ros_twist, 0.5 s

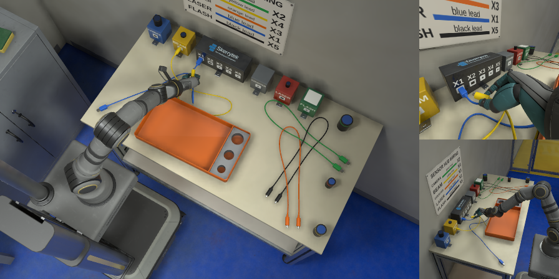R 612 -91 73, 64 32 -70, 45 -89 0, 2, tips 15 29 104, 13 51 105, 6 37 52. Base. Camera -44 -604 1619, 28 20 -94, 50 -87 -3

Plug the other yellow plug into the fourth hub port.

twist: {linear: {x: 0.043, y: -0.140, z: -0.002}, angular: {x: 0.00, y: 0.00, z: -0.68}}
gripper: {position: 0.000}
thumb: {thumb_x: 0.000, thumb_y: 0.008, thumb_z: -0.005}
index: {index_x: 0.002, index_y: -0.008, index_z: -0.006}
middle: {middle_x: 0.000, middle_y: 0.000, middle_z: 0.000}
cmd_vel: {linear: {x: 0.000, y: 0.000}, angular: {z: 0.000}}
